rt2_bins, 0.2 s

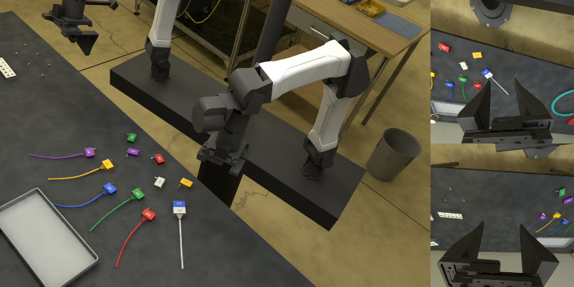R 281 -427 999, 26 -2 -96, 17 98 3, 75. L 320 129 967, 12 4 -99, -23 97 1, 50. Camera 922 369 1659, -65 -30 -70, -57 80 19

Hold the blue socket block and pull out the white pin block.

0 136 144 129 137 105 114 0 139 115 105 129 120 153 85
